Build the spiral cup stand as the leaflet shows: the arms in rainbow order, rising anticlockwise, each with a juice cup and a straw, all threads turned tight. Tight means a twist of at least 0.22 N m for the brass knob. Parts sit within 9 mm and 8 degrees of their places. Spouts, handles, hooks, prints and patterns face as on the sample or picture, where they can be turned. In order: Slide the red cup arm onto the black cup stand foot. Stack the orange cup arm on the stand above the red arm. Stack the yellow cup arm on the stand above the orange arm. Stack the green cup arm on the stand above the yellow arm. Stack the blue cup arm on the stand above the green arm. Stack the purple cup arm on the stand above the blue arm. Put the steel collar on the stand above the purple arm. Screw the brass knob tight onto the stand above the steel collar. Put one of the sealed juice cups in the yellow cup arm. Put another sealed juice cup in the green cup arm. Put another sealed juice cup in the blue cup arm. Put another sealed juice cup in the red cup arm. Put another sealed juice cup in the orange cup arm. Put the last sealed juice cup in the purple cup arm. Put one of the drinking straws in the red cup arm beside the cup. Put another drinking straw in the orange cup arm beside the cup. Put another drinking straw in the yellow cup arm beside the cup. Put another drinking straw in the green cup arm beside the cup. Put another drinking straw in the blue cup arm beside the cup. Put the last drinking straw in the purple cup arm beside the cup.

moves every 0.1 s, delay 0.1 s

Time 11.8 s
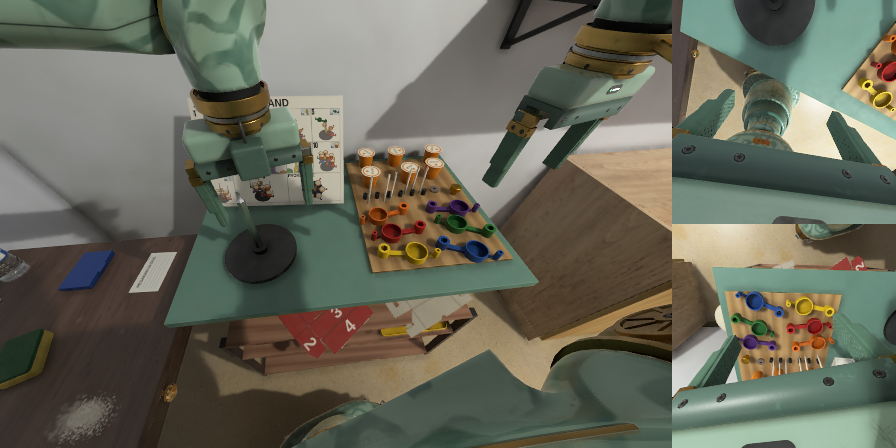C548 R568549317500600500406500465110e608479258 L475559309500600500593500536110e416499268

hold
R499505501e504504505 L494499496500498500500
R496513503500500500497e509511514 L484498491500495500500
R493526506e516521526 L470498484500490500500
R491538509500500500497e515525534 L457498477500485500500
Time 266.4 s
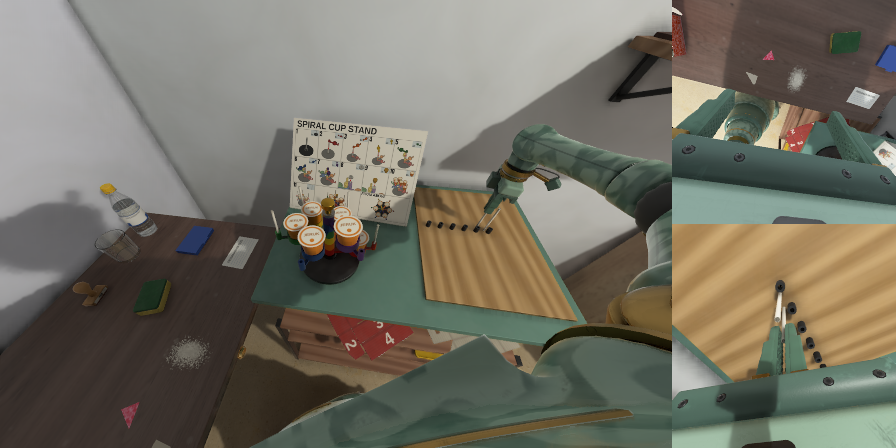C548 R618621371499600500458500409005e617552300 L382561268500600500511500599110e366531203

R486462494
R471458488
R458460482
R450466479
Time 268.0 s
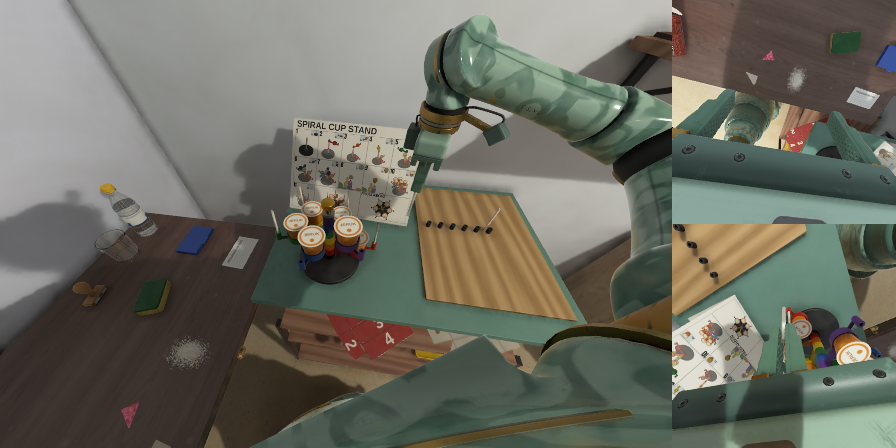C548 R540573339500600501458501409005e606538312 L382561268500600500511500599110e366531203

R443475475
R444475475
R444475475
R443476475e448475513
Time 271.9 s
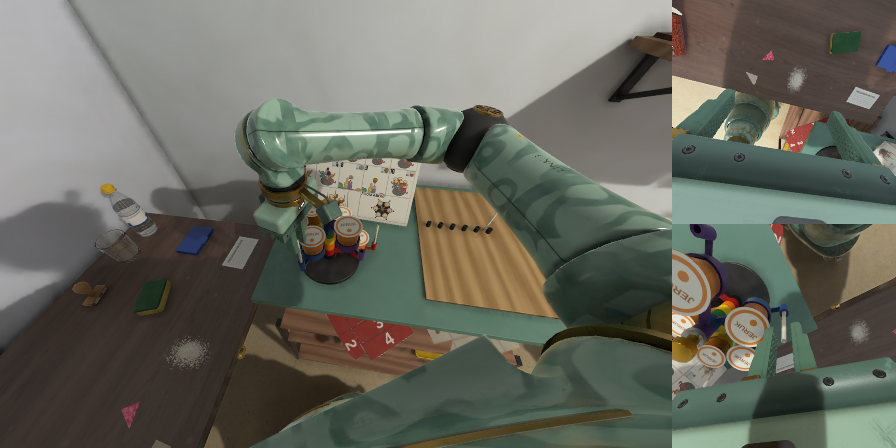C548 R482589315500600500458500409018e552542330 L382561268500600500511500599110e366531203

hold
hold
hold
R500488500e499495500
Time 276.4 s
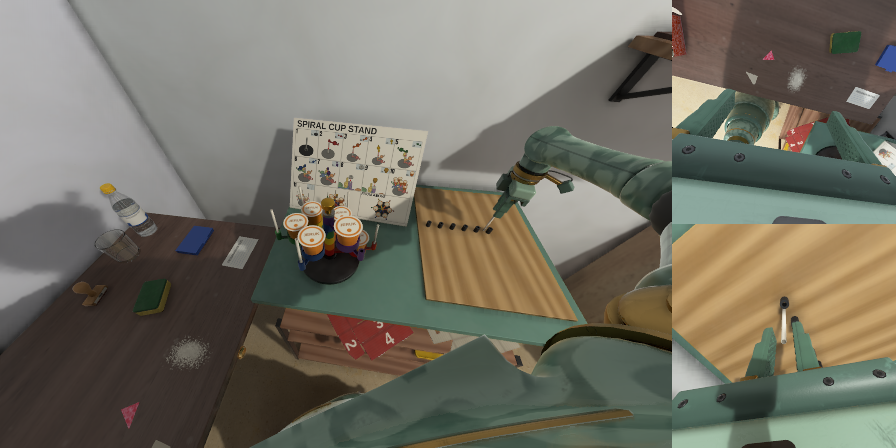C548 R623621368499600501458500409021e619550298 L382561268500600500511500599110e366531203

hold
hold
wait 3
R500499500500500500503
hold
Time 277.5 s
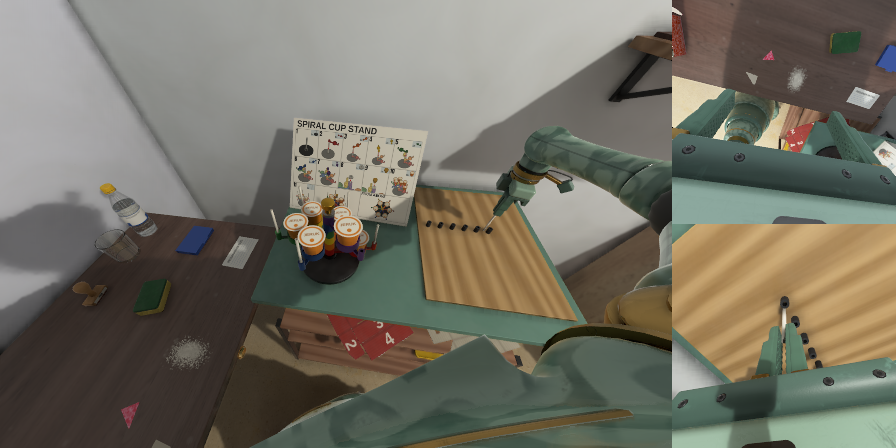C548 R623621368499600501458500409006e619550298 L382561268500600500511500599110e366531203

hold
hold
R500499500500500500508
hold
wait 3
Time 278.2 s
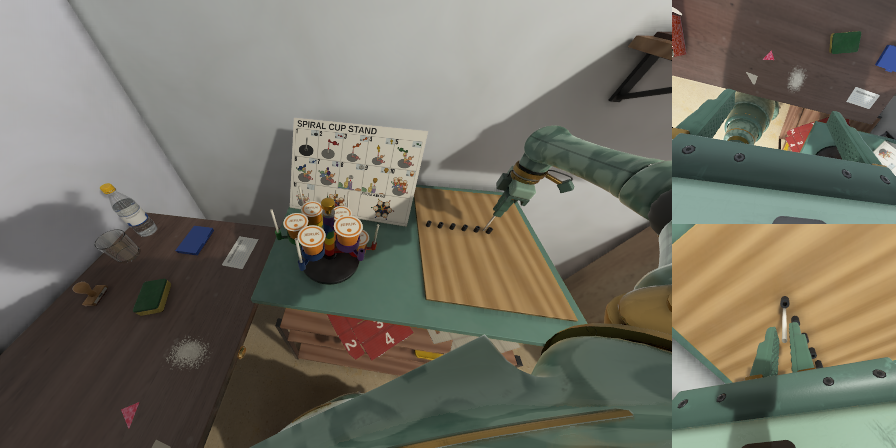C548 R623621369499600500458500409014e619550298 L382561268500600500511500599110e366531203

hold
R500500499500500500496
hold
hold
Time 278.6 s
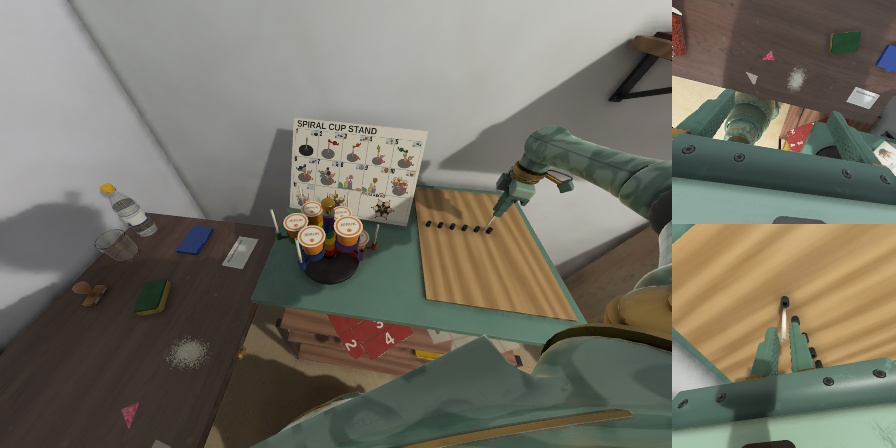C548 R623621368499600500458500409012e619550298 L382561268500600500511500599110e366531203

hold
hold
hold
hold
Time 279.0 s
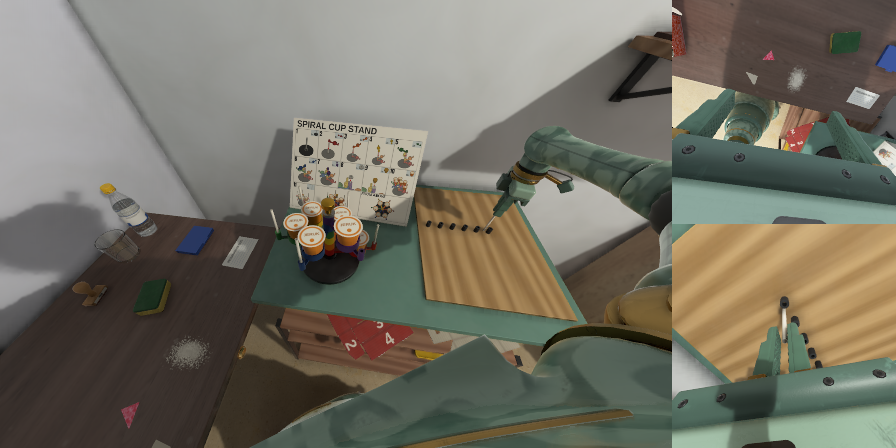C548 R623621368499600500458500409010e619550298 L382561268500600500511500599110e366531203

R500499500500500500503
hold
R500500500500500500495
hold
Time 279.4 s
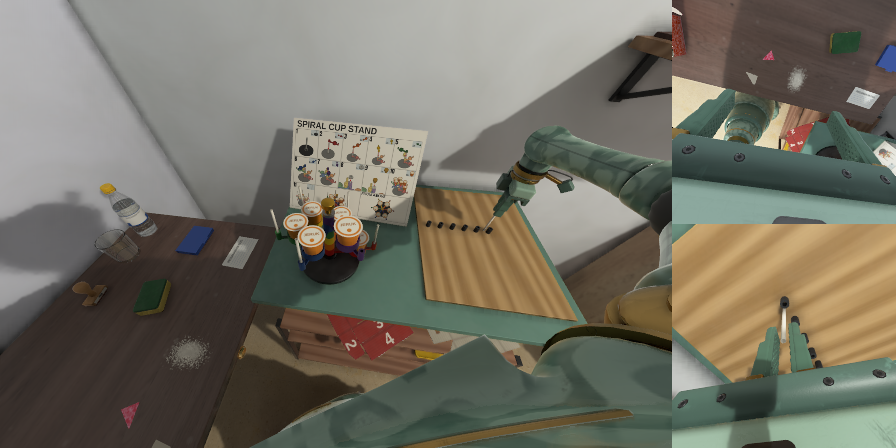C548 R623621368499600500458500409013e619550298 L382561268500600500511500599110e366531203

hold
hold
hold
hold
R500488500
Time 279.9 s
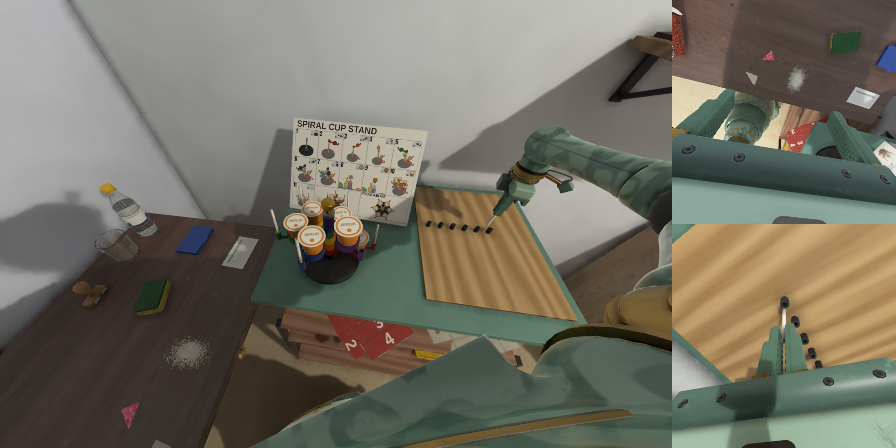C548 R623621368499600500458500409005e619550298 L382561268500600500511500599110e366531203

R497475499
R485464496
R470460492
R456463488
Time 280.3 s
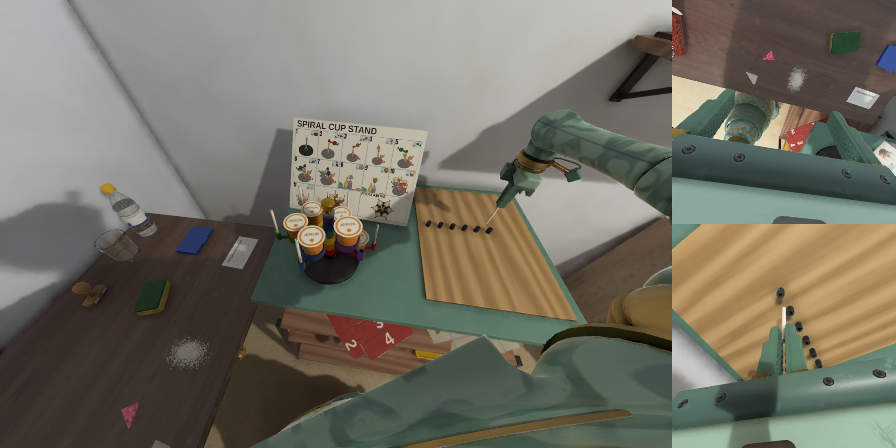C548 R619610368500600501458500409005e620547296 L382561268500600500511500599110e366531203

R448470484
R443476482
R442479480
R441480479
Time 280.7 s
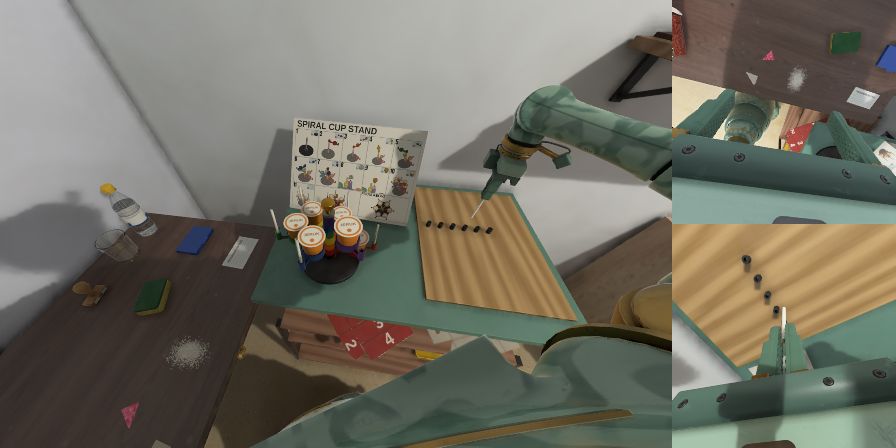C548 R598598361500600501458501409005e623543293 L382561268500600500511500599110e366531203

R441480477
R442479476
R443479475e489497516
R443480474e487497518
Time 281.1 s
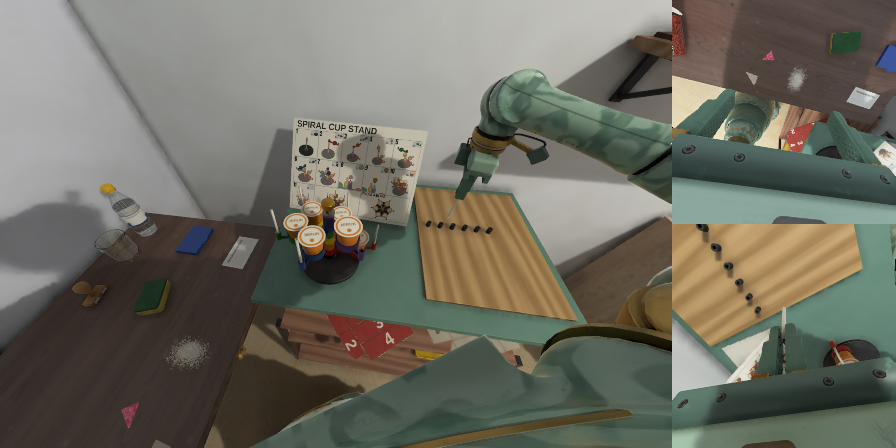C548 R574589352500600501458501409005e621543296 L382561268500600500511500599110e366531203

R444480473
R444479471
R445479469
R446479468
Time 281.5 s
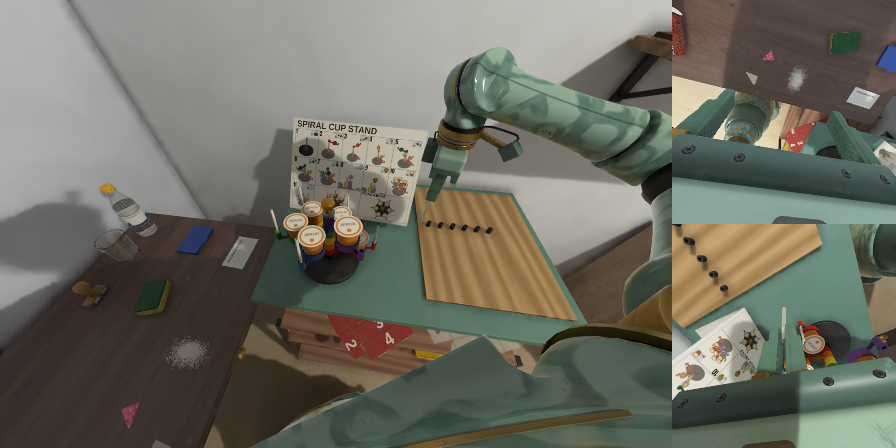C548 R551581341500600501458501409005e614542305 L382561268500600500511500599110e366531203

R447480468
R449481467
R451484467
R455489468
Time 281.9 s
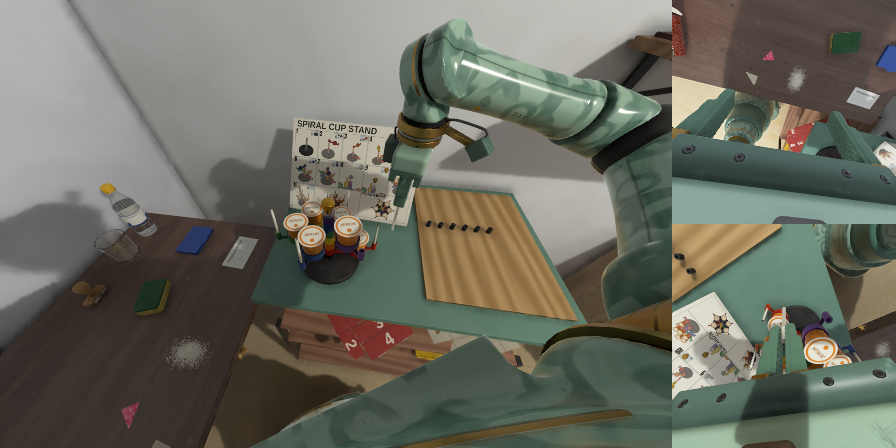C548 R530573328500600501458501409005e601537316 L382561268500600500511500599110e366531203

R460495471
R473505479e473501512
R485512488e485511507
R494510495e494510503
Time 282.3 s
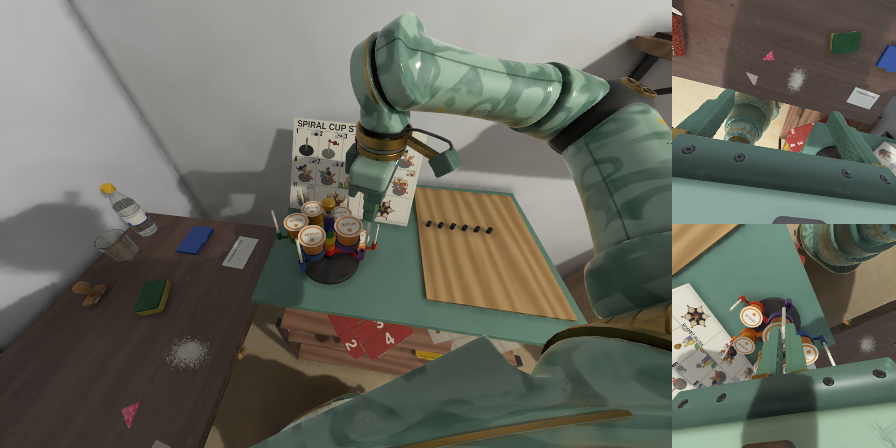C548 R516573318501600501458501409005e587532324 L382561268500600500511500599110e366531203

R498504498
hold
hold
hold
hold
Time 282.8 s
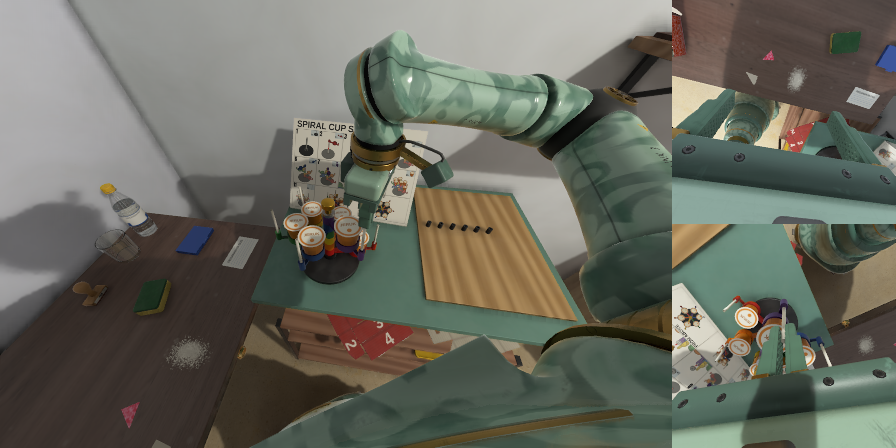C548 R515575317500600500458500409005e585535325 L382561268500600500511500599110e366531203

R501500500
R501503500
R500505499
R500505499
R500505500
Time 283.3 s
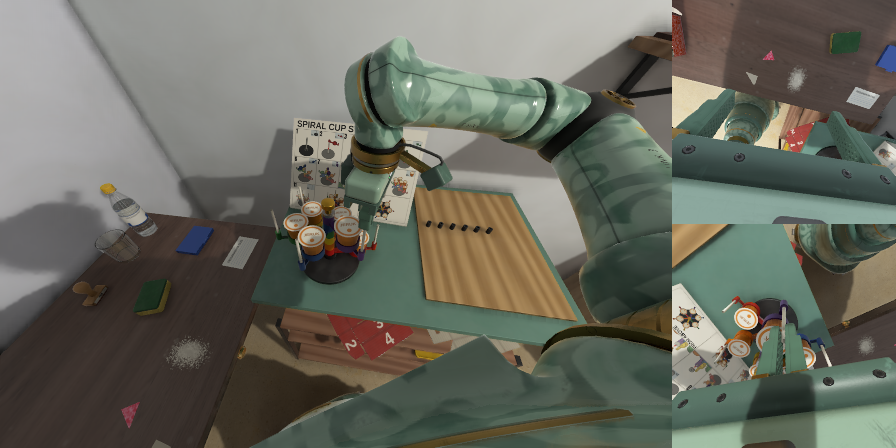C548 R515576317500600500458500409005e585536325 L382561268500600500511500599110e366531203

R500506500
R501506499
R501505499
R500505500
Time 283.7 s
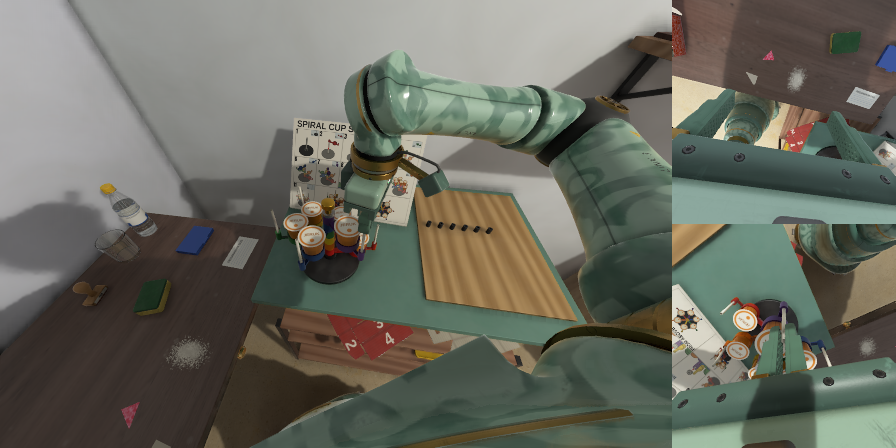C548 R515579317500600500458500409005e585537325 L382561268500600500511500599110e366531203

R500505500
R500505500
R500505500
R500504499
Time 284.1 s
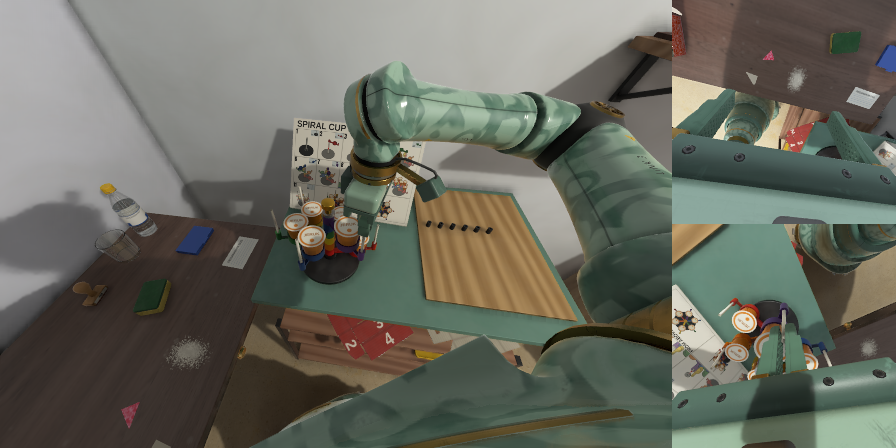C548 R515581317500600500458500409005e585539324 L382561268500600500511500599110e366531203

hold
hold
R500500500
hold
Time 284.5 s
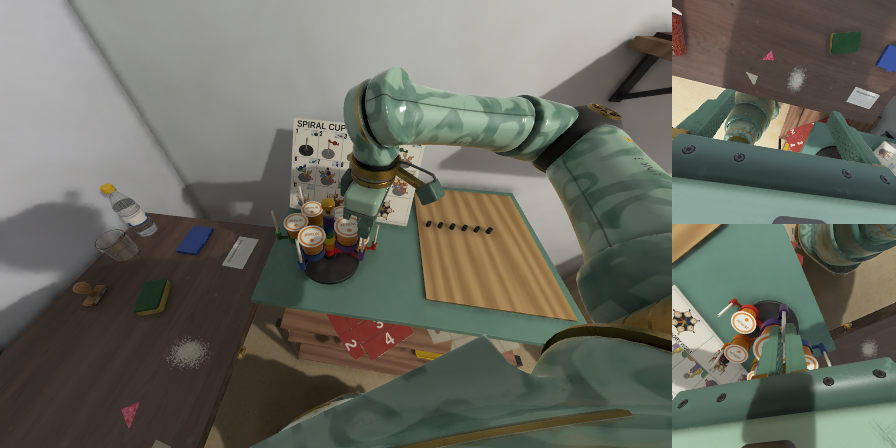C548 R515582317500600500458500409005e585540324 L382561268500600500511500599110e366531203

R501500500
R502500501498500502500
R503500501497500504500
R503500502497500504500
R503499501498500504500
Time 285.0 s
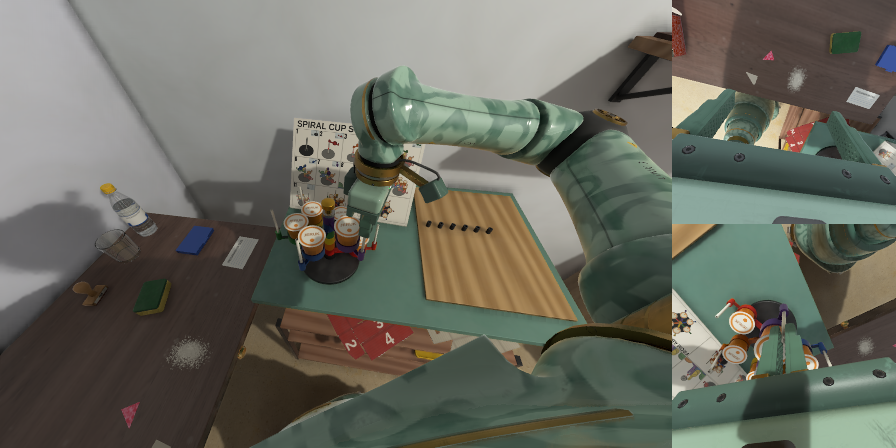C548 R516582318497600497458496409005e587541324 L382561268500600500511500599110e366531203

R501499501
hold
R500500500
hold
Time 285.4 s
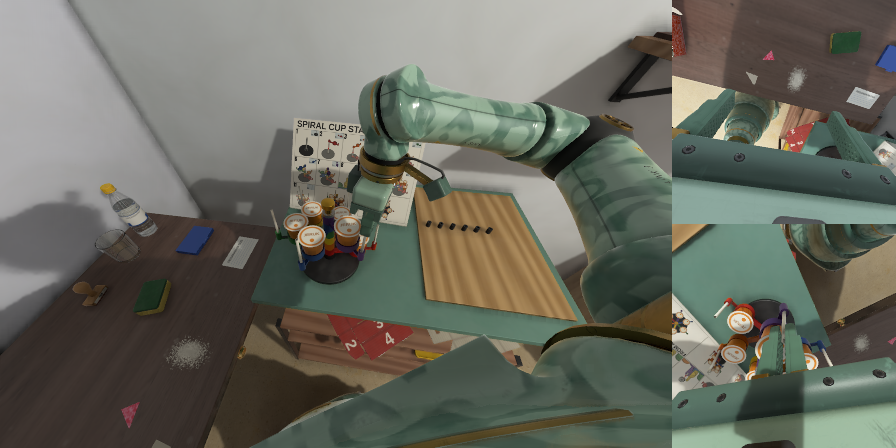C548 R516582318494600496458494409005e590542323 L382561268500600500511500599110e366531203

R500500499500500500512
hold
hold
hold
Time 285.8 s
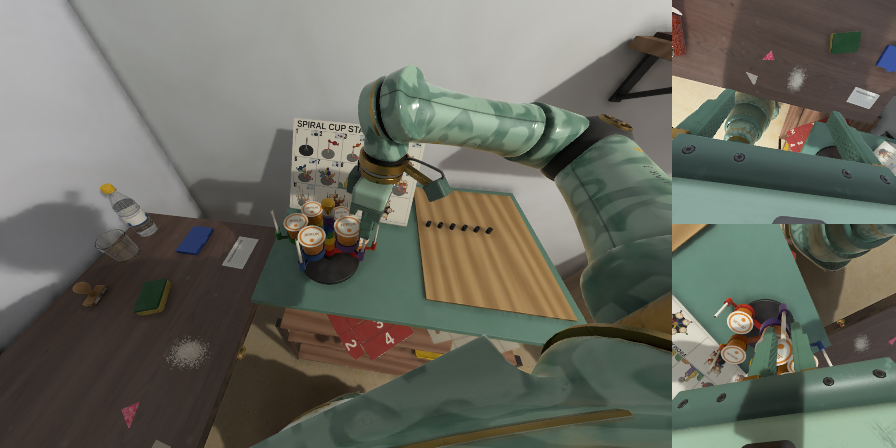C548 R516582318494600496458494409017e589543323 L382561268500600500511500599110e366531203

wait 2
R501490500
R502479500
R512469501
R524465502
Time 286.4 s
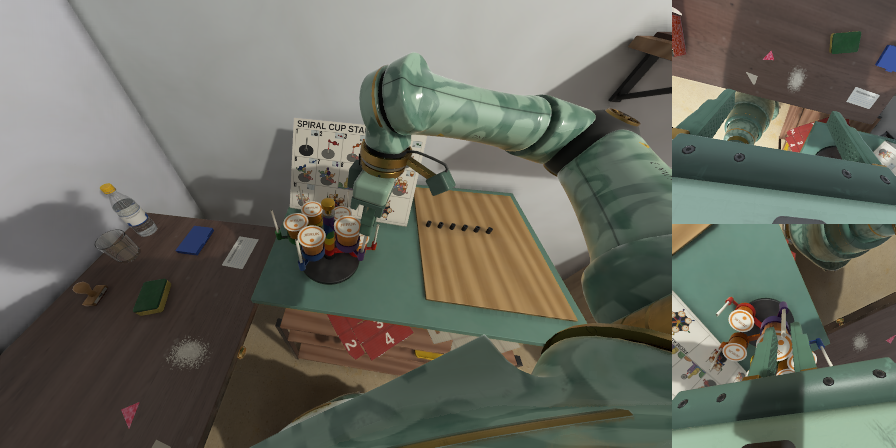C548 R516578318494600496458494409017e590540323 L382561268500600500511500599110e366531203

R540472503
R551482504
R554490504
R550494503
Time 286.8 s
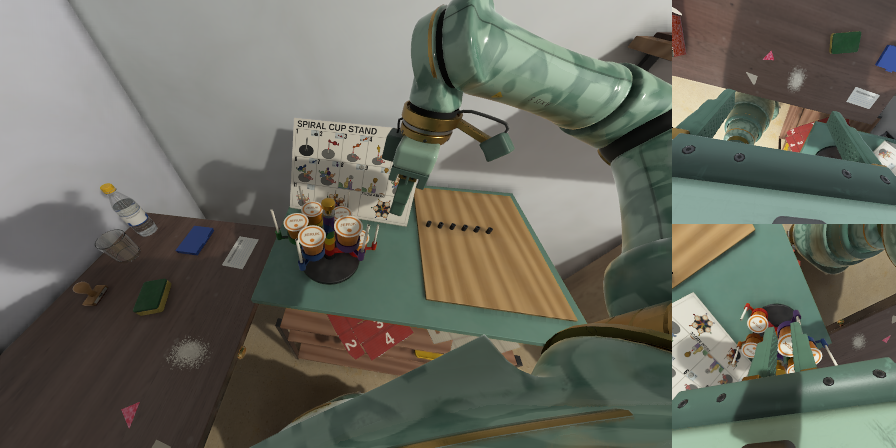C548 R531567319493600496459494409017e603533314 L382561268500600500511500599110e366531203

R538497503
R526499502
R513500501
R505500500
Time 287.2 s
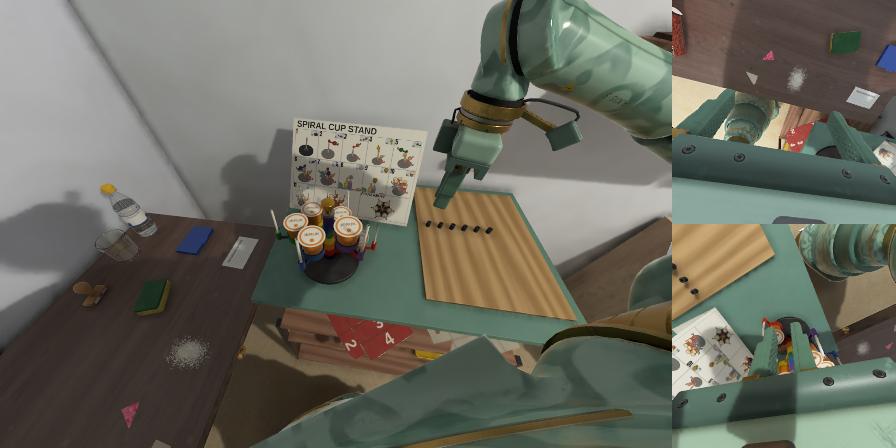C548 R547565320493600496458494409017e616534303 L382561268500600500511500599110e366531203

hold
hold
R500500500500500500540
R500500500500500500540
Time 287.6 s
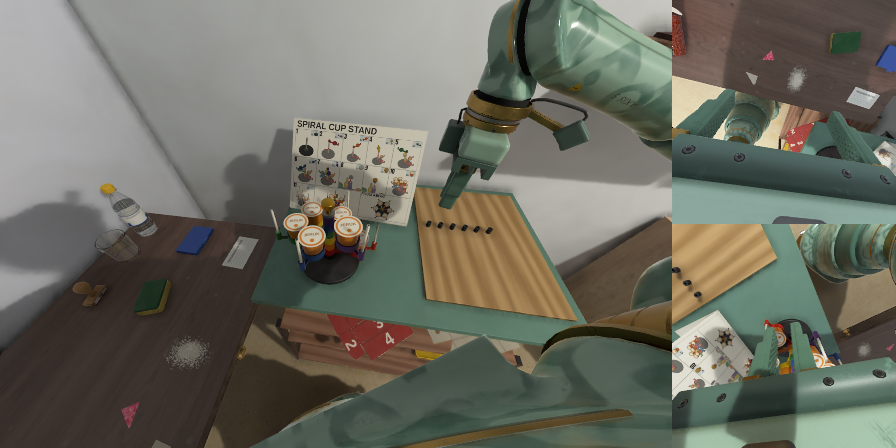C548 R548565320494600496459494409017e617534302 L382561268500600500511500599110e366531203

R500500500500500500540
R500499499500500500540
R500499499500500500540
R500500500500500500518
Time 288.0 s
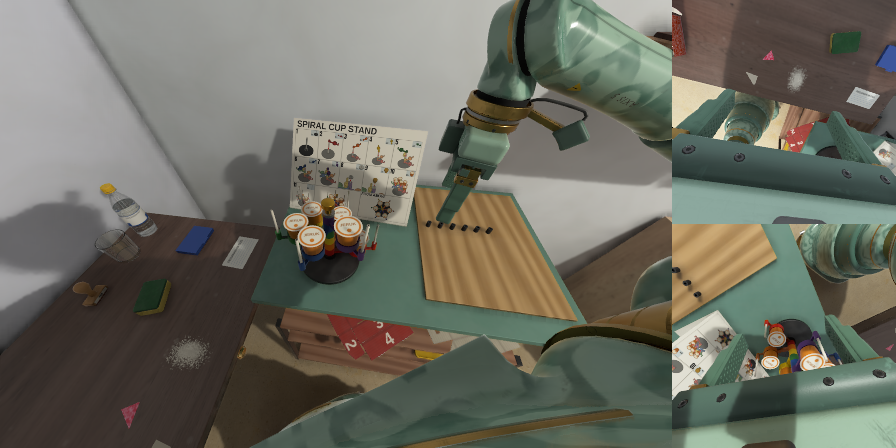C548 R548565320494600496458494409102e617534302 L382561268500600500511500599110e366531203

R500500500
hold
hold
hold
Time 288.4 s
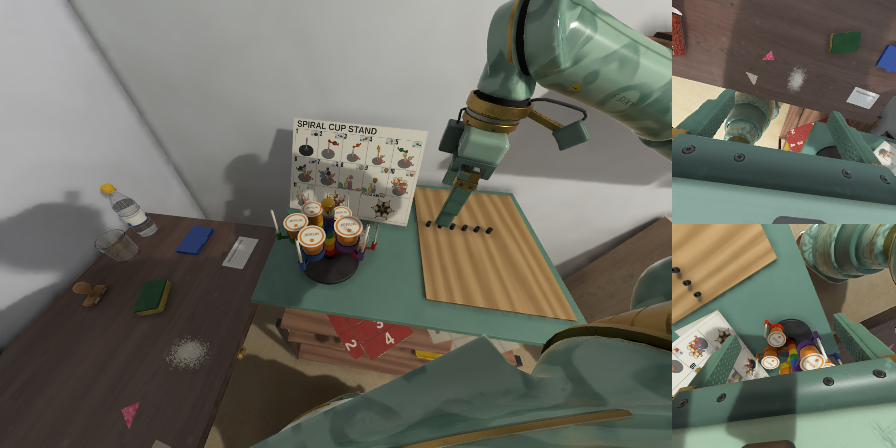C548 R548565320494600496458494409110e616534302 L382561268500600500511500599110e366531203

hold
hold
hold
hold
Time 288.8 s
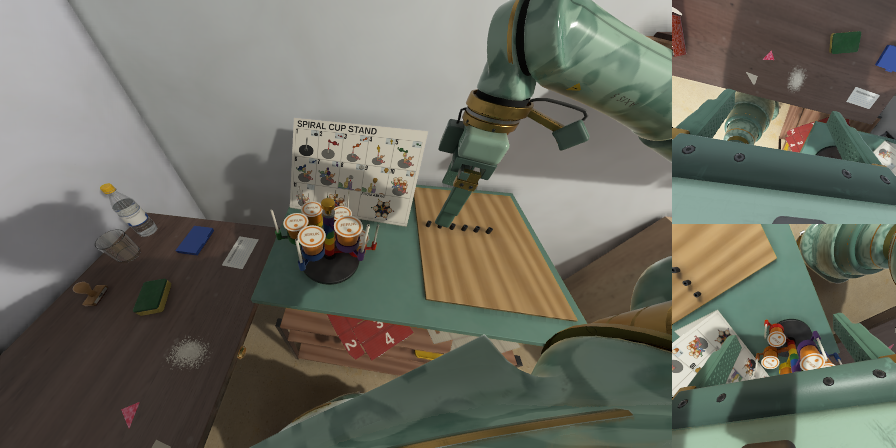C548 R548565320494600496459494409110e616534302 L382561268500600500511500599110e366531203

done
